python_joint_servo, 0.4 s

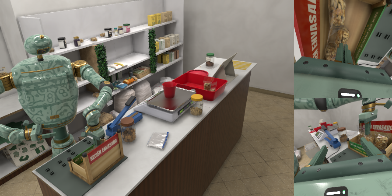R joints 88 38 -128 107 46 42 1, 389 -2 208, 10 99 -4, 100 -10 1, 100. L joints 77 26 -80 62 110 -106 9, 566 206 137, 0 -1 -100, -87 -50 0, 2. Torso joints 530. Base. Camera 1659 105 942, -84 32 -44, 38 92 -5
right.servo_j([1.529, 0.671, -2.239, 1.865, 0.808, 0.735, 0.014])
right.gripper.move(0.100)
left.servo_j([1.343, 0.445, -1.389, 1.075, 1.925, -1.844, 0.149])
left.gripper.move(0.002)
torso.move(0.530)
base.move(0.000, 0.000, 0.000)

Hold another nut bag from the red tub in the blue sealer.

left.servo_j([1.344, 0.444, -1.389, 1.074, 1.927, -1.845, 0.150])
left.gripper.move(0.020)
